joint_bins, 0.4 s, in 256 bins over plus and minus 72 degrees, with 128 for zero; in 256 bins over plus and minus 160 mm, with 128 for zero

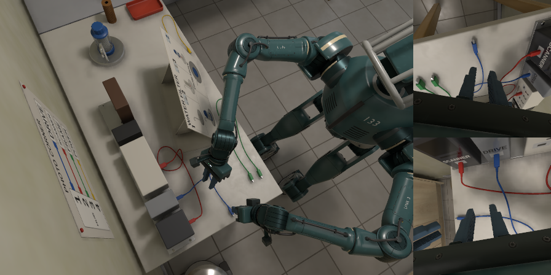R joints 106 25 -114 79 -78 50 -132, 615 -78 130, 37 29 -88, 10 -96 -27, 27. L joints 99 26 -105 78 107 -58 -70, 577 56 112, 18 -37 -91, 86 -39 33, 22. Torso joints 300. Base. Camera 790 45 1134, -24 -25 -94, -84 54 7

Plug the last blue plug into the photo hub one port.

127 129 129 128 129 128 126 62 128 123 126 122 129 123 134 50 128 128 128 128
